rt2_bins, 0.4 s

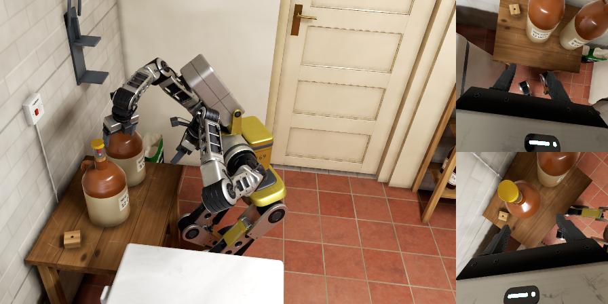R 445 -63 1049, 11 -32 -94, -95 -32 0, 92. L 272 71 1021, 43 -29 -85, -56 -83 0, 62. Base. Camera 638 1208 1984, -35 -70 -62, -91 41 5

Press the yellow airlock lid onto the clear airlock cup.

1 128 128 128 128 128 128 42 128 128 128 128 128 128 110 128 128 128
